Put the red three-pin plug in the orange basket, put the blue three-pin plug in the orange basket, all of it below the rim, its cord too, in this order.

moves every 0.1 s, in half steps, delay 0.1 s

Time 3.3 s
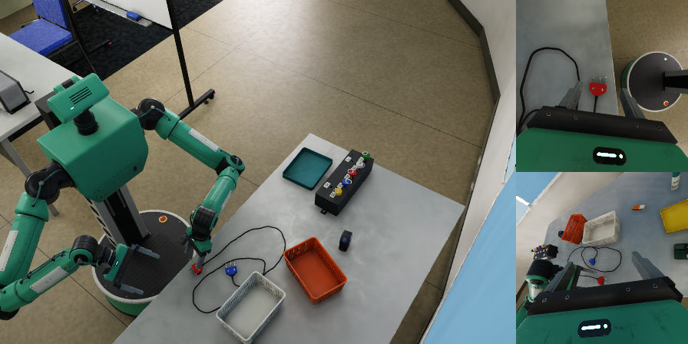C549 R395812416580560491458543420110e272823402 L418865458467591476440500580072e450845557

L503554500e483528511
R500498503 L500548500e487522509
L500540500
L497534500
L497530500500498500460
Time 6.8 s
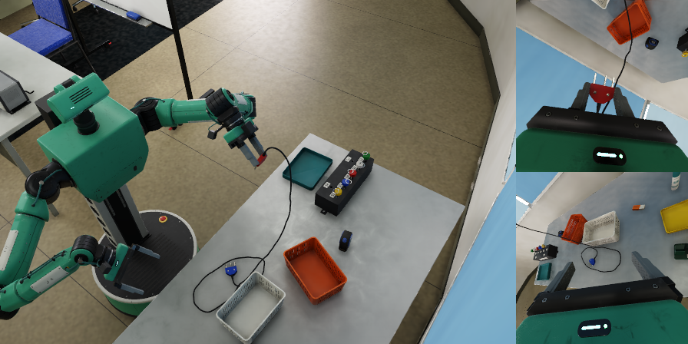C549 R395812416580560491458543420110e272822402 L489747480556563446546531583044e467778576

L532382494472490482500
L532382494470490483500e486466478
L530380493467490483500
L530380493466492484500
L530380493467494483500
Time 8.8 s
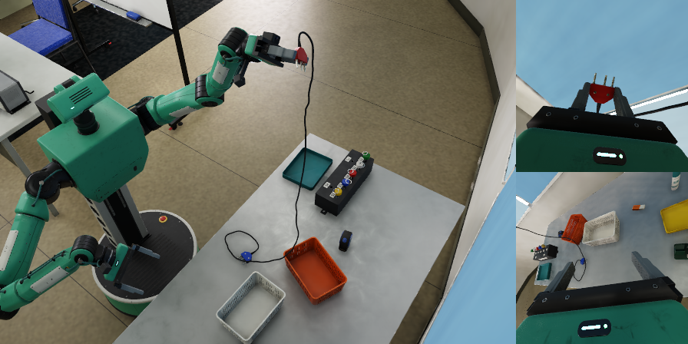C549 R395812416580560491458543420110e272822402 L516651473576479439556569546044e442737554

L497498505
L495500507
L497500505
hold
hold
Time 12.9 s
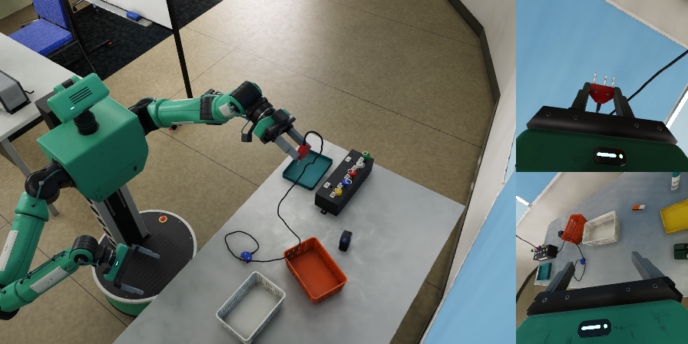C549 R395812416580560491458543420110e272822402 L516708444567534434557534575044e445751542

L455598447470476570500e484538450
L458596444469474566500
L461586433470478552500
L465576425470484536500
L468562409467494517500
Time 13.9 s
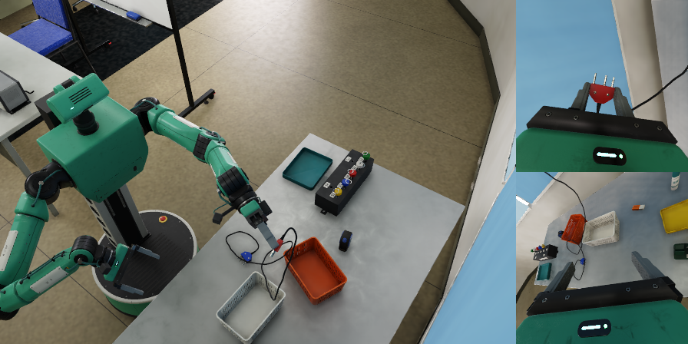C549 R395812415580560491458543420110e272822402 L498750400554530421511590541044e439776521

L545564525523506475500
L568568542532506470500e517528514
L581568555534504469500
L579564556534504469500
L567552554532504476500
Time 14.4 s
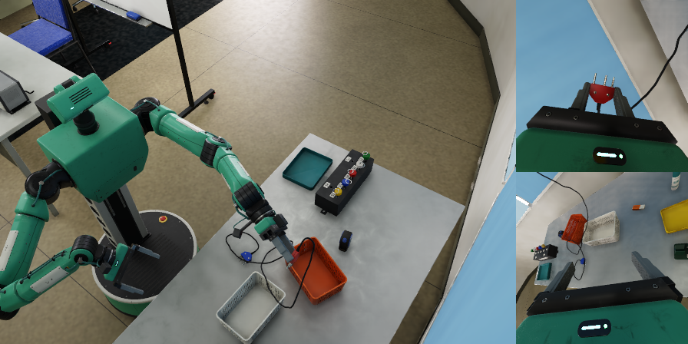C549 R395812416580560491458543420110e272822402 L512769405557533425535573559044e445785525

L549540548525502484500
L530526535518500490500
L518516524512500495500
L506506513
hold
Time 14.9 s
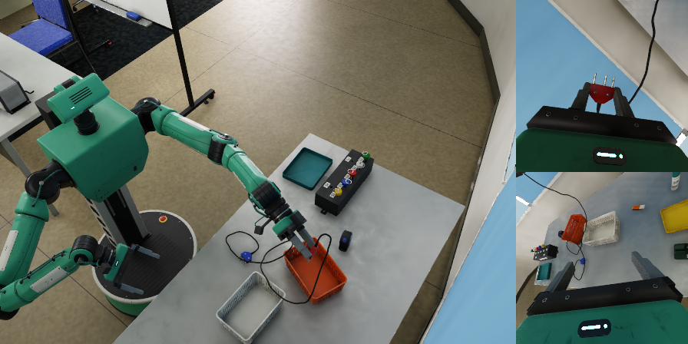C549 R395812416580560491458543420110e272822402 L525779415561540431546553571044e449787531

hold
hold
hold
L500496506
hold
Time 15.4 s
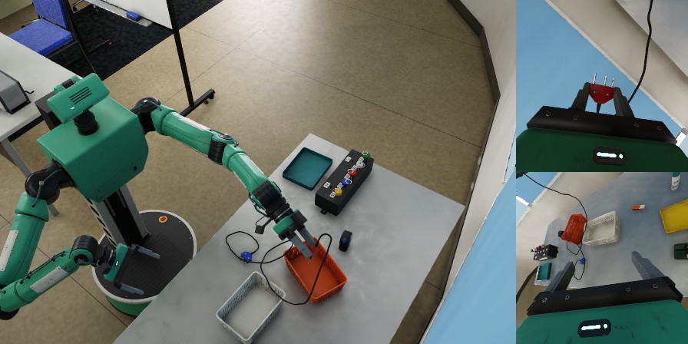C549 R395812416580560491458543420110e272822402 L525780415561540432546552572044e449787531

hold
hold
R500496503 L498496504
R500492503e504496499 L498490504e494494492
R500484503e503488500 L498484504e495486494
R500476503e503480500 L497478505e495478494
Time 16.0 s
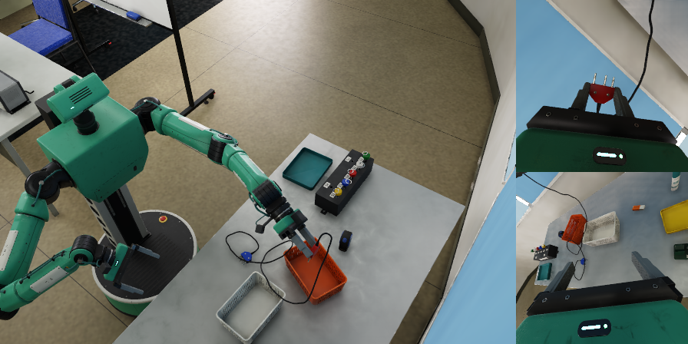C549 R395811415580560491458543420110e272822402 L525778415561540431546552572044e449787531

R498470504e503474500 L498470507e495472494
R498464504e503468500 L500464506e495464494
R500456503e504460499 L498456504e494456492
R501450504e507458499 L498450504e492452491
R500446503e509458498 L498446504e492450491
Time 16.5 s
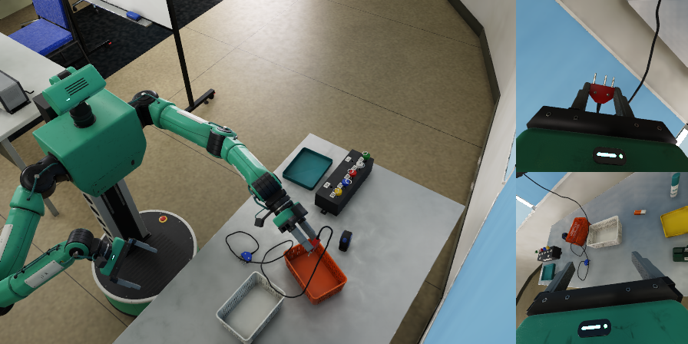C549 R395801415580560491458543420110e272813402 L525769415561540432546552572044e449778531

R500446503e507456499 L498446504e492448491
R500450503e504456499 L497450505e494452492
R498452504e504458499 L498452507e495454494
R498458504e503462500 L500458506e495458494
R501456504e504460499 L500456506e494454492
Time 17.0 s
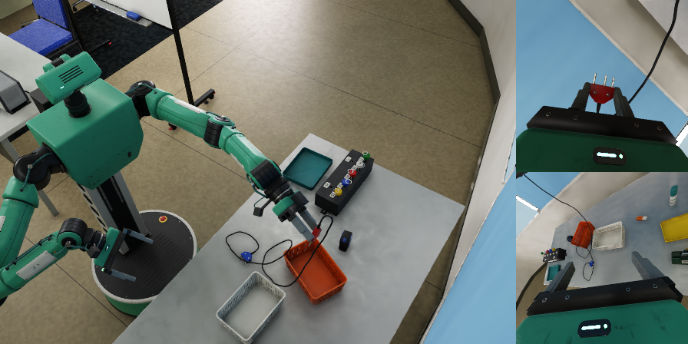C549 R395787415580560491458543420110e273800402 L525755415561540432546552572044e449765530

R501458504e504460499 L498458504e494456492
R500456503e504462499 L498456504e494456492
R500458503e503462500 L497458505e495458494
R500456503e503460500 L497456505e495456494
R498454504e503458500 L500456506e494456492
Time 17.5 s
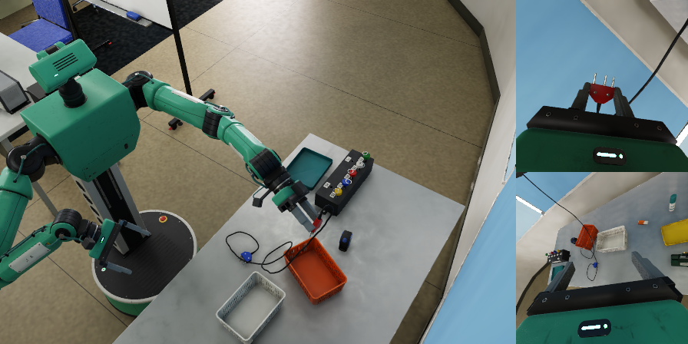C549 R395776415580560491458543420110e273789402 L525743415561540432546552572044e449753530

R498452504e504458499 L500452506e492452491
R500456503e504460499 L497456505e494456492
R500458503e504462499 L497458505e494458492
R500460503e506466500 L500460506e494460492
R500458506e506462500 L500456506e494456492
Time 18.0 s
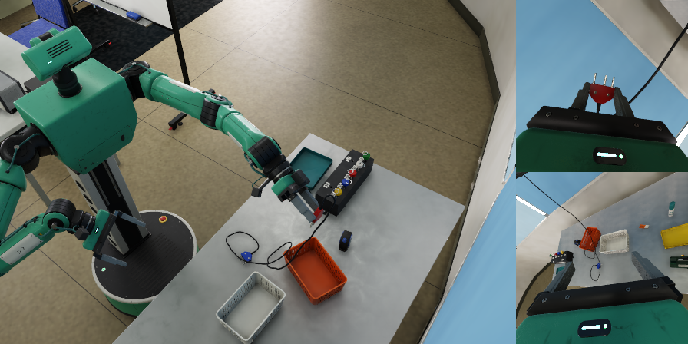C549 R395764415580560491458543420110e273777402 L525732415561540432546552572044e449742530

R500454506e504458499 L497454505e494454492
R498452504e504458499 L497454505e494454492
R500454503e504460499 L498454507e494454492
R500456503e506460500 L500454506e494454492
R500456503e504460499 L500456506e494456492
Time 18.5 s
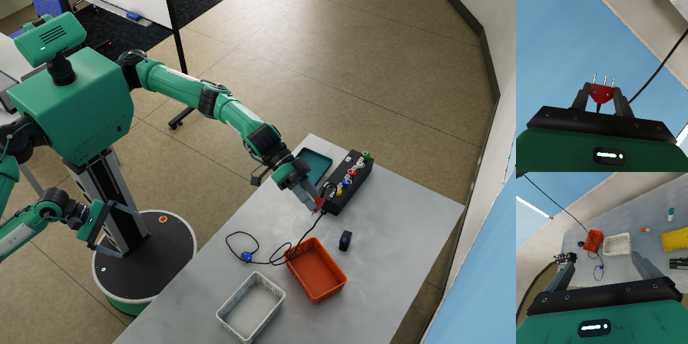C549 R395752415580560491458543420110e273765402 L525720415561540432546552572044e449730530

R500454506e506460500 L497456505e494454492
R500454506e506460500 L497454505e494454492
R500454503e504458499 L498452507e492454491
R500458503e504460499 L498456507e492456491
R498460504e504464499 L498460504e494458492
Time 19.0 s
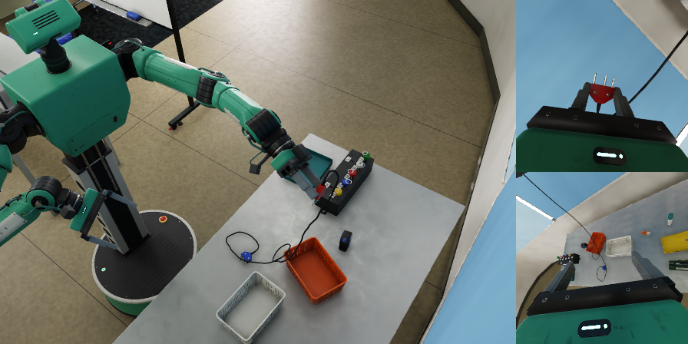C549 R395740415580560491458543420110e273753402 L525708415561540432546552572044e449718531

R498456504e506462500 L498458504e494456492
R501454504e506460500 L498456507e494456492
R501458504e503460500 L498458507e495458494
R500466506e501462502 L498464507e495460494
R498472504e501470502 L498470507e495468494
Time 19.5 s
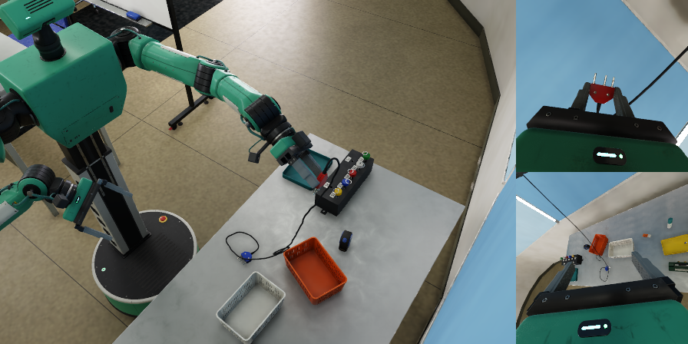C549 R395729415580560491458543420110e272741402 L525697415561540432546552572044e449707531

R498478504e503482500 L498478507e494476492
R500484503e504488499 L498488504e489484491
Re507498499
hold
L498496507
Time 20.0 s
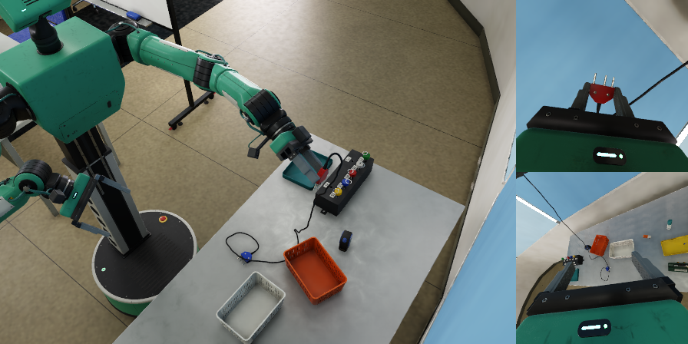C549 R395726415580560491458543420110e272736402 L525693415561540432546552572044e449702531

hold
hold
hold
hold
hold
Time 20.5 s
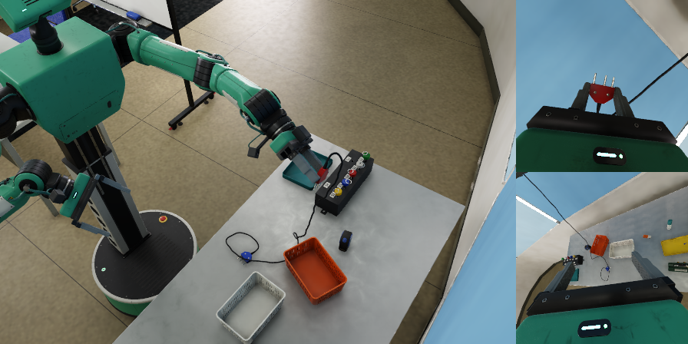C549 R395725415580560491458543420110e272736402 L525693415561540432546552572044e450702531

hold
hold
hold
hold
hold
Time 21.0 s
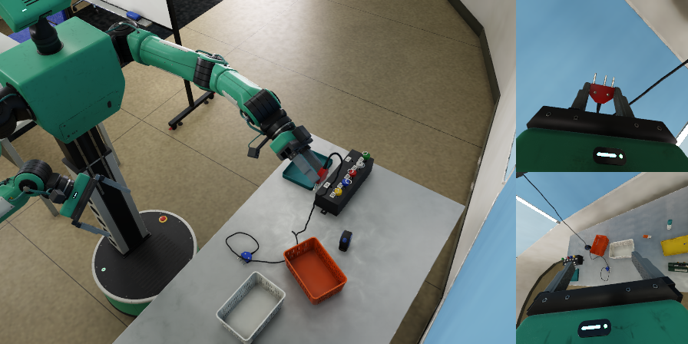C549 R395726415580560491458543420110e272736402 L525693415561540432546552572044e449701531

hold
hold
hold
hold
hold
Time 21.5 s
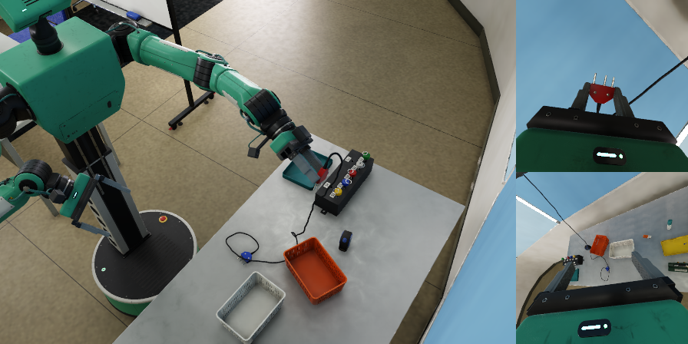C549 R395726415580560491458543420110e272736402 L525693415561540432546552572044e449701531

hold
hold
hold
hold
hold
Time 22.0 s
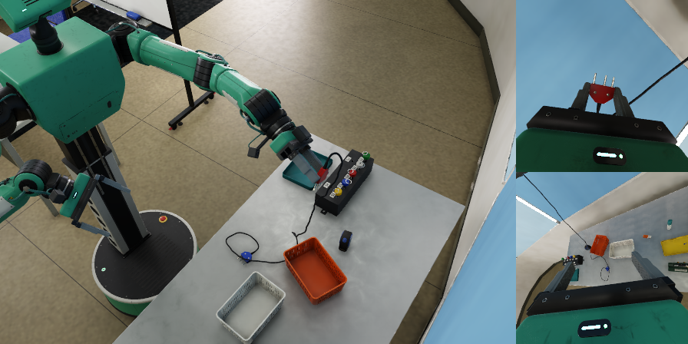C549 R395725415580560491458543420110e272736402 L525693415561540432546552572044e449701531

hold
hold
hold
hold
hold
L498490510503502500500
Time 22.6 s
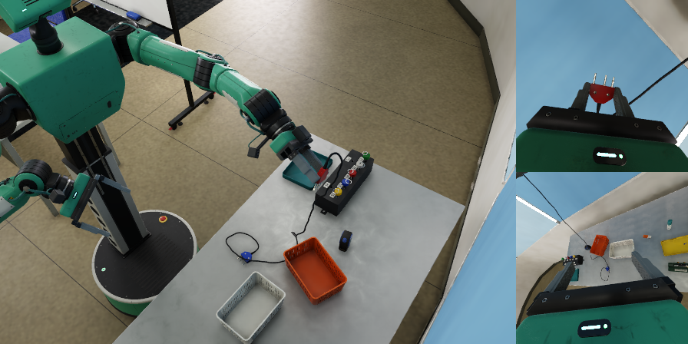C549 R395725415580560491458543420110e272736402 L525693415561540432546552572044e449701531

L496480514504502502500
L493464519507502499500
L491450526512504492500
L489432533518508487500
L488418539521512485500
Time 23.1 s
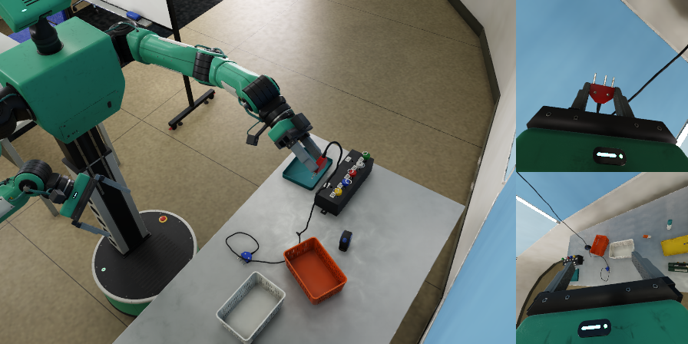C549 R395725415580560491458543420110e272736402 L524685419560544433550545574044e450697532

L490408540519512482500
L491402539515512477500
L494402534511510472500
L501404528505508472500
L506408519495506470500
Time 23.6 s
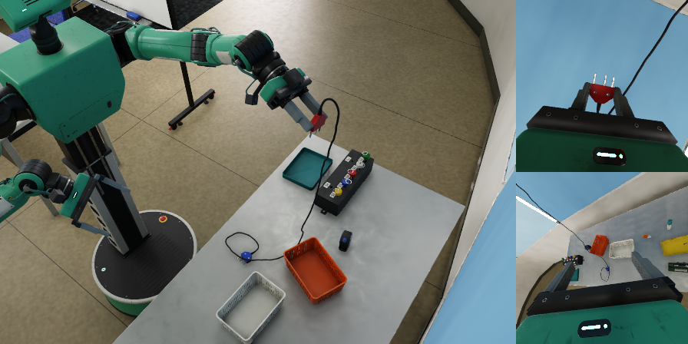C549 R395725415580560491458543420110e272736402 L523659427562541433565521573044e449683536

L510412512488504468500
L514420507486502465500e493492495
L512428505486502468500e492498494
L505444509489502478500
L497458515495500488500
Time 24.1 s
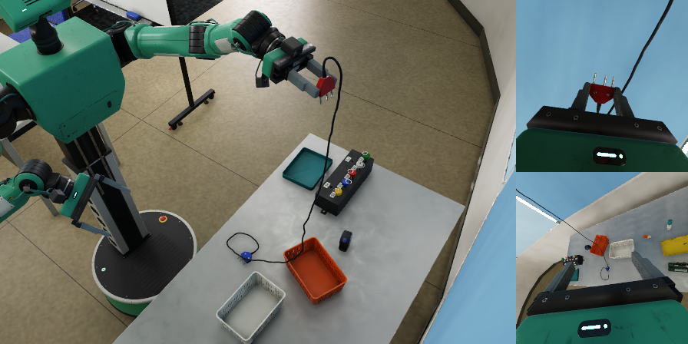C549 R395725415580560491458543420110e272736402 L526637429568515428571508570044e448678538

L496474517498498494500
L495482512
hold
hold
L498500507
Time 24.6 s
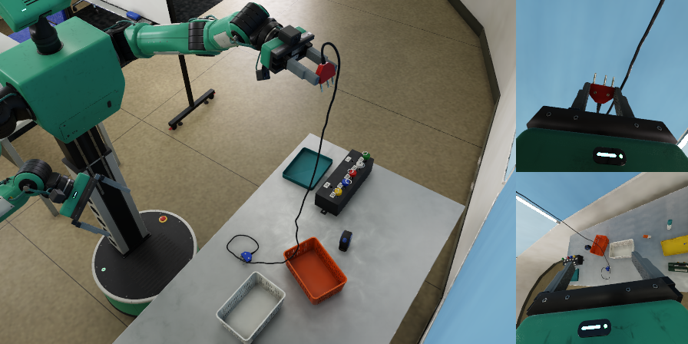C549 R395725415580560491458543420110e272736402 L525632430569511429571506570044e448675539

hold
hold
L498498507
hold
hold
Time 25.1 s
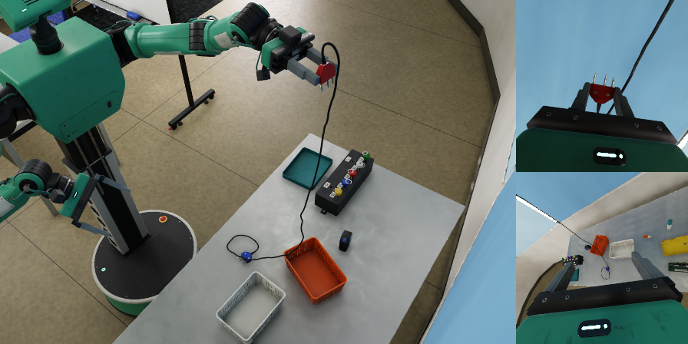C549 R395725415580560491458543420110e272736402 L526632430569511429571506570044e449676539

hold
hold
hold
hold
hold
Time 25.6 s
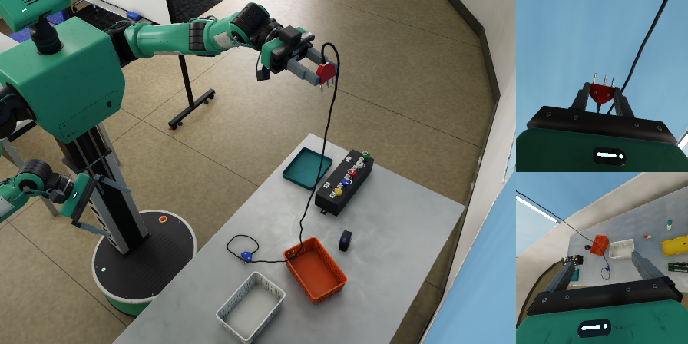C549 R395725415580560491458543420110e272736402 L526632430569511429571506570044e448676539

hold
hold
hold
hold
hold
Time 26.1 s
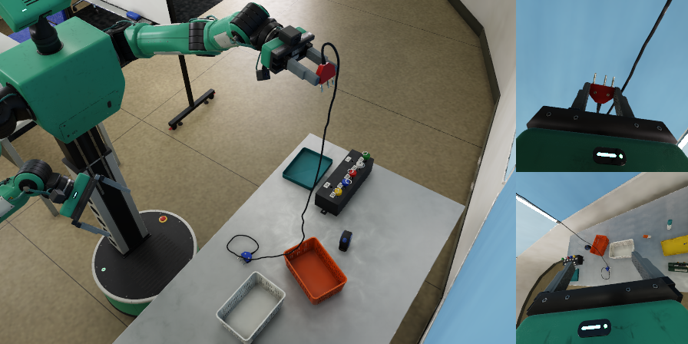C549 R395725415580560491458543420110e272736402 L526632430569511429571506570044e448676539

hold
hold
hold
hold
hold
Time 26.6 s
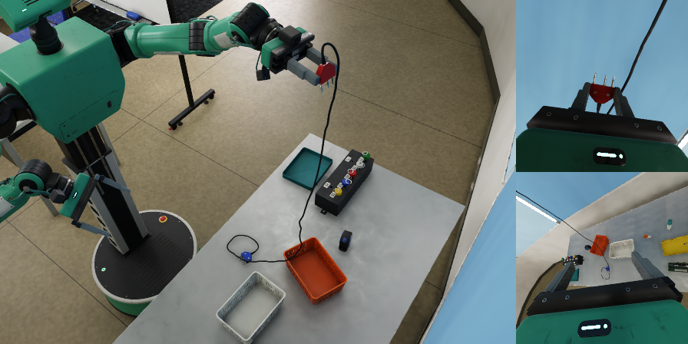C549 R395725415580560491458543420110e272736402 L526632430569511429571506570044e448676539

hold
hold
hold
hold
L495500504498500501500
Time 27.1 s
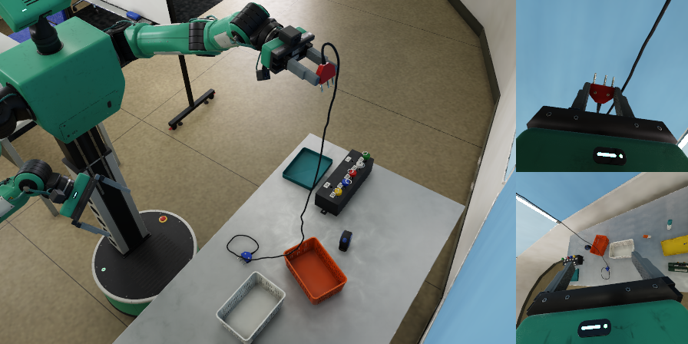C549 R395725415580560491458543420110e272736402 L526632430569511429571506570044e448676539

L493500501495502504500
L490502498492502506500
L488504495489500512500
L482506489486500517500
L479508484483500520500
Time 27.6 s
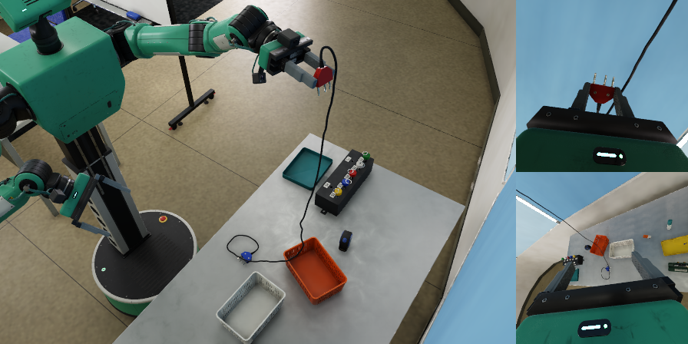C549 R395725415580560491458543420110e272736402 L524633428568511427571517569044e448676538

R498498504 L478510487481500521500
L481514490481500521500
L490520495484500519500
L498522501489498515500
L508524509492498509500
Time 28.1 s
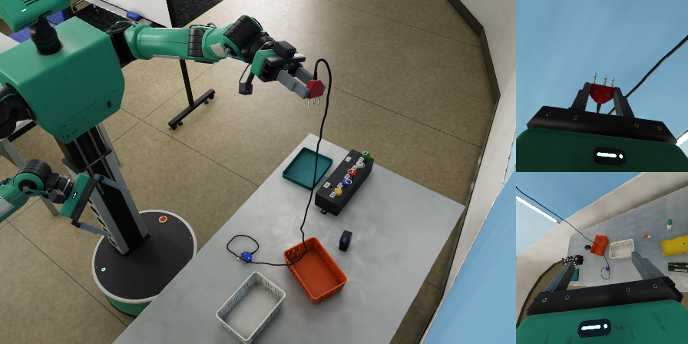C549 R395725415580560491458543420110e272736402 L520638423566512426565540564044e448679536

L512530514497498505500
L516540515498498504500
L516546515496496508500
L512560514493496516500
L502574509491496526500e511550501
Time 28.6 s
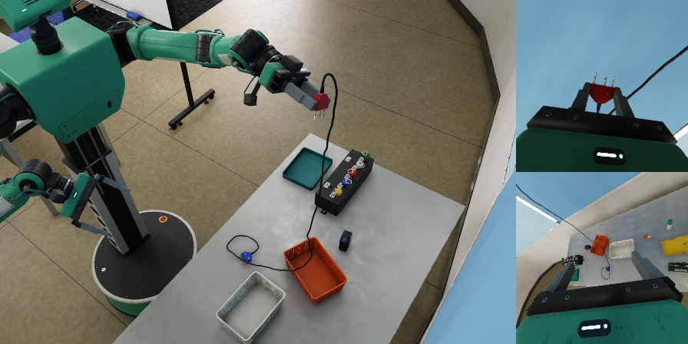C549 R395725415580560491458543420110e272736402 L524648426567515427559548564044e452686539

L491592508490492537500
L481604506488490547500
L476608502486488551500
L473608499486488551500
L475598495484488545500
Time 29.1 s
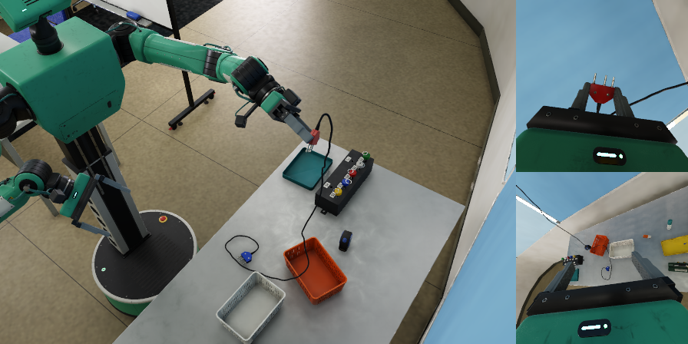C549 R395725415580560491458543420110e272736402 L520676426564533430528574561044e456702541

L479588491483488538500e490558485
L483574486483488530500
L484564482481490524500
L489556481480492520500
L490552479480492517500e495520491
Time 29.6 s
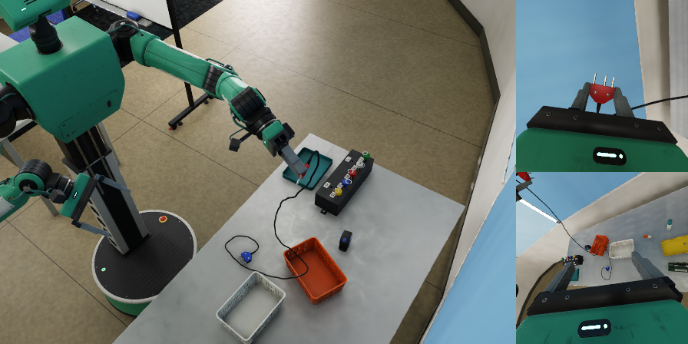C549 R395726415580560491458543420110e272736402 L515699421559540430497588548044e455716539

L492552481482492516500
L494556484482492516500
L493562482481492518500
L494566484483492517500e487530488
L498568488483492517500e490526495
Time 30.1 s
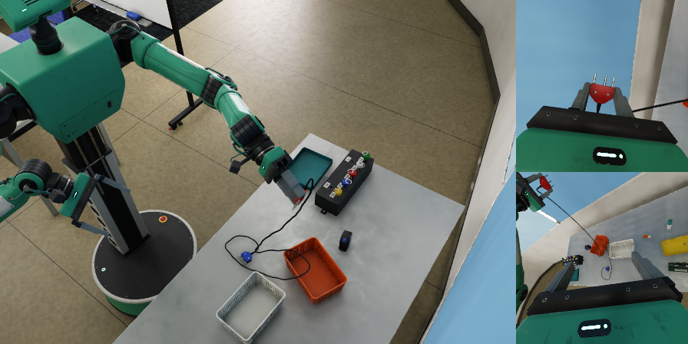C549 R395725415580560491458543420110e272736402 L513715414558538428478593531044e453726537

L503568495481492518500e489532493
L513568502483490520500
L522570510484488519500
L531568518483486517500
L538566523481484518500
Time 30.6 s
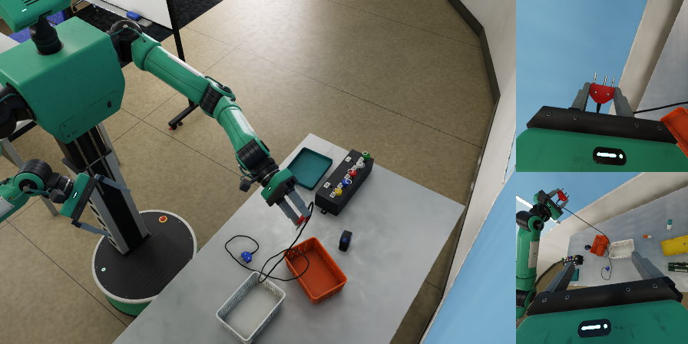C549 R395725415580560491458543420110e272736402 L517735413559536428460591513044e450735537

L542562528483484517500
L542556528483486514500
L535544526486488512500
L527534522489490509500
L519522516492494506500
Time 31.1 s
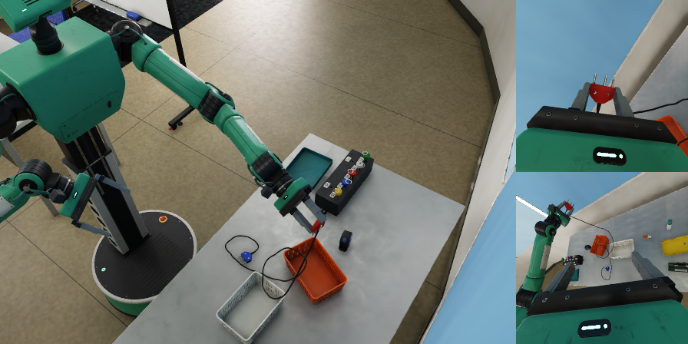C549 R395725415580560491458543420110e272736402 L528751419563535431447584494044e448743539

L509512511495496504500
L502504509
hold
hold
hold
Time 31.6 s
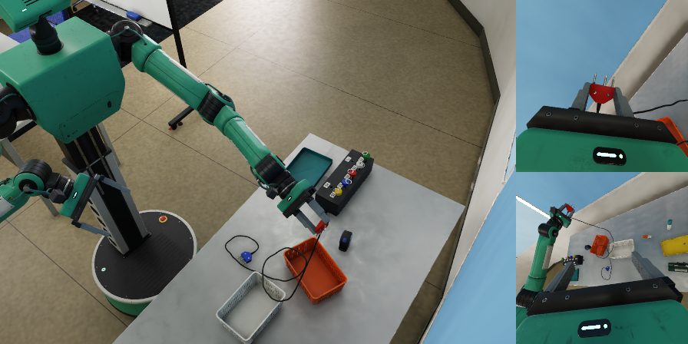C549 R395725415580560491458543420110e272736402 L530754421564534431445583490044e447745539

hold
hold
hold
hold
hold
L497498503500498506500
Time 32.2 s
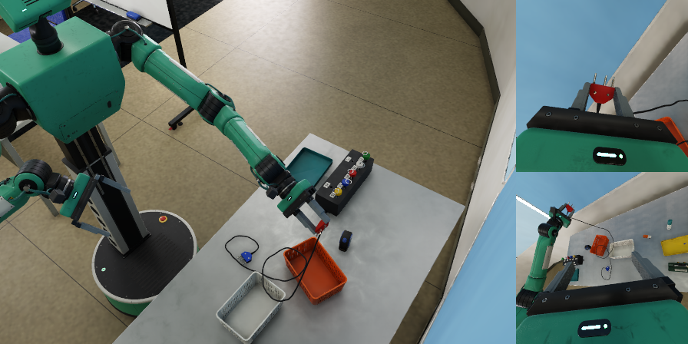C549 R395725415580560491458543420110e272736402 L530754421564534431445583490044e447745539

L495502504498496513500
L493504504494492521500e500480487
L490508503493486529500e501470486
L484510509494480542500e505460485
L475512511493476551500e507454486
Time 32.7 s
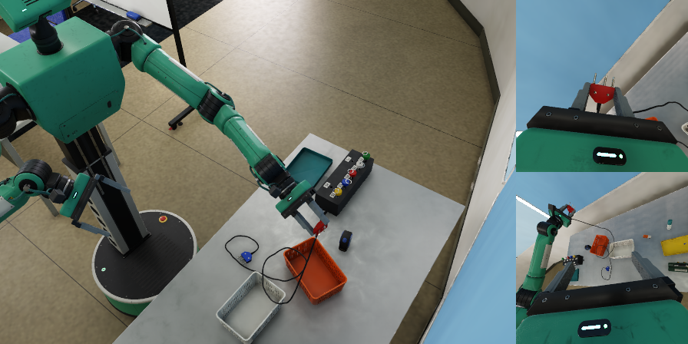C549 R395725415580560491458543420110e272736402 L529755420563541434434573483044e448742537

L473506515493474553500e503456482
L472502516491472555500
L470492515489470549500
L475482516487470543500
L480468517483470538500
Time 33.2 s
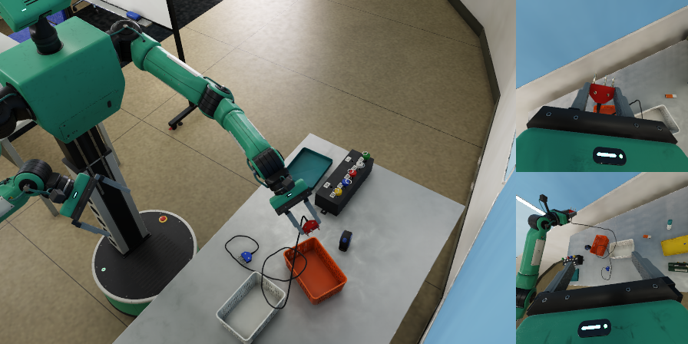C549 R395725415580560491458543420110e272736402 L522757423552565444415532458044e449734535

L485460516480468532500e505480496
L488450520481466530500e510474505
L494442526478466527500
L496434535477464525500
L499430545478462527500
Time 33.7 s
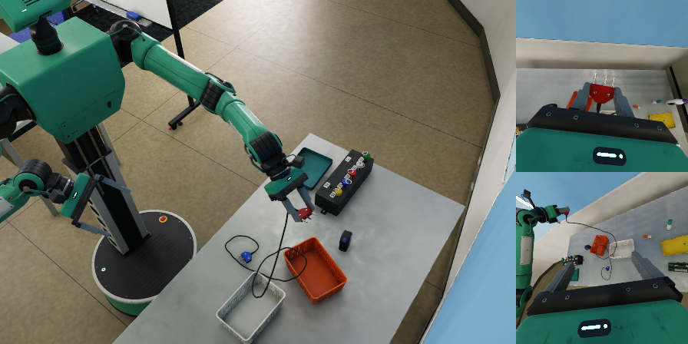C549 R395725415580560491458543420110e272736402 L519746427548570447429496430044e452730538

L503422556476460528500
L506418563474458528500e522478529
L514420569474454528500e523472533
L521422574472452529500e519474526
L531426571469450529500e514474514
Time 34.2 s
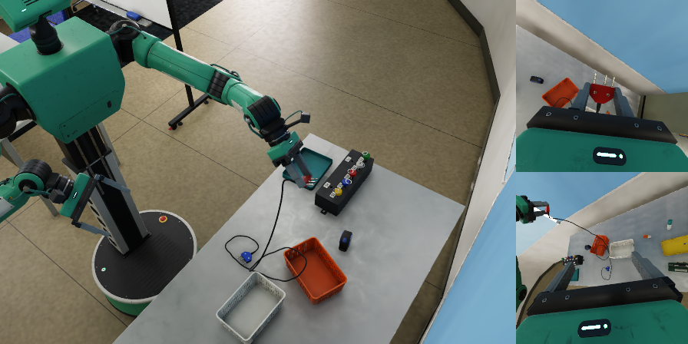C549 R395725415580560491458543420110e272736402 L520725441551570450466462414044e458727546

L540434563468446530500e513464518
L552442558465442533500e512454511
L564448556462440532500e507456502
L569460554462440530500e507454505
L572468551467444526500e501454502
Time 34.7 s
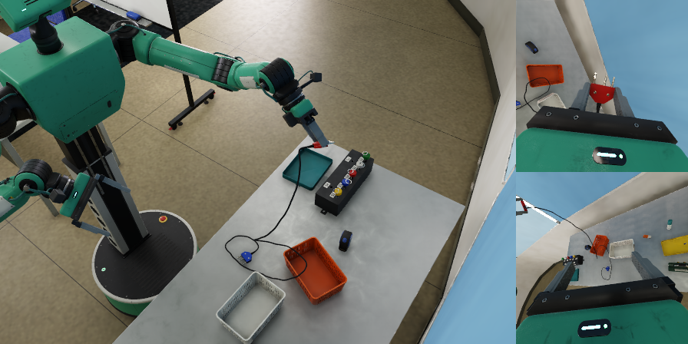C549 R395725416580560491458543420110e272736402 L533708458555570454526434430044e461718552

L571478550473454520500e500456500
L567490548478464514500e501460504
L567500548485474507500
L563510546491484502500
L555518543497492497500
